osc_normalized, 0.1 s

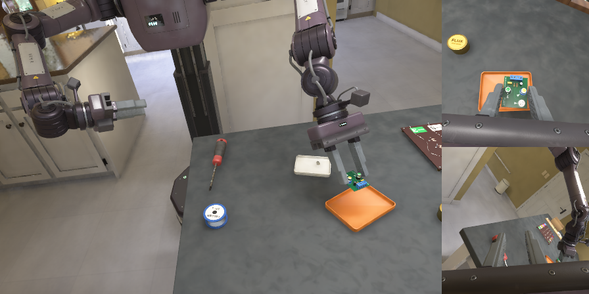R 527 -12 208, -51 83 -24, 44 49 76, 30. L 715 473 92, 59 23 -78, 42 -91 5, 39. Camera 1172 293 537, -79 -14 -59, -6 99 -16

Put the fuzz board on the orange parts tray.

[0.000, 0.000, 0.000, 0.000, 0.000, 0.000, 0.45, 0.020, 0.032, -0.061, 0.022, -0.001, 0.037, 0.43]
